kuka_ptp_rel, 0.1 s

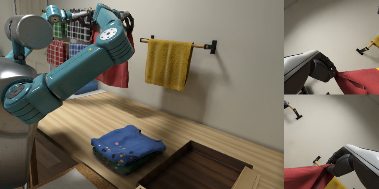R joints 147 22 -84 88 51 -59 65, 657 -1 492, 73 24 -64, 61 20 77, 0, tips 16 43 123, 23 53 125, 4 52 123. L joints 143 60 -71 108 56 -72 49, 603 295 491, 77 1 -64, -64 0 -77, 0, tips 15 -44 122, 22 -58 125, 4 -56 124. Torso joints 115. Base. Camera 25 -849 462, 64 71 -28, 76 -65 8

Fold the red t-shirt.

R: PTP_REL {A1 0.09, A2 1.44, A3 0.06, A4 0.32, A5 0.87, A6 -0.30, A7 -1.20}
R: GRIP(0.4)
L: PTP_REL {A1 -0.62, A2 -1.57, A3 -0.01, A4 -0.71, A5 -0.35, A6 0.73, A7 0.35}
SET_base({forward -1.9, left 3.8, turn_left 0.77})
